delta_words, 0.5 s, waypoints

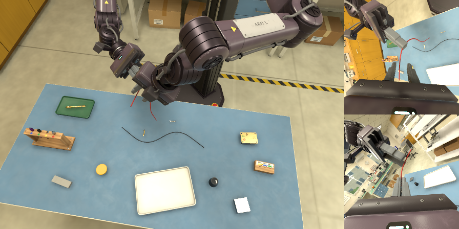R -82 558 420, 59 13 -80, -65 66 -37, 1. L -82 527 357, -53 82 24, 74 58 -33, 30. Camera 895, 1 88 48, 100 -2 0

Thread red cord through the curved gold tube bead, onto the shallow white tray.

R left 21 up 4 away 73 tipaway 5 cw 2 close 1 L right 29 down 91 near 53 tipnear 2 ccw 4 tipright 7
